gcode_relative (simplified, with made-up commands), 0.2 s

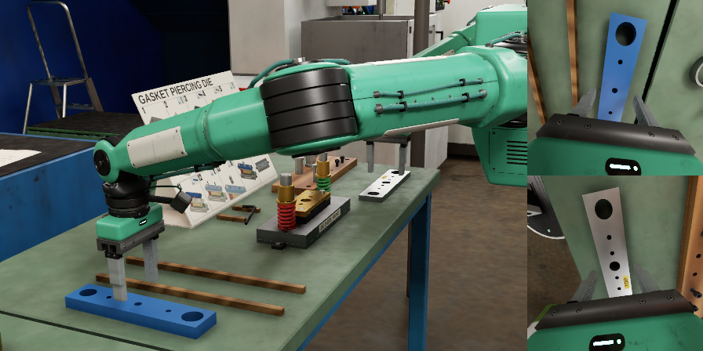R 433 -344 50, 0 1 -100, 100 -1 0, 69. L 599 505 57, 0 -1 -100, 4 100 -1, 70. Base. Camera -46 1349 513, 42 -87 -26, -90 -43 -3

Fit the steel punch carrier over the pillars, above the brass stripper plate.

T1 G91 G1 X-0.1 Y0.4 Z-12.7
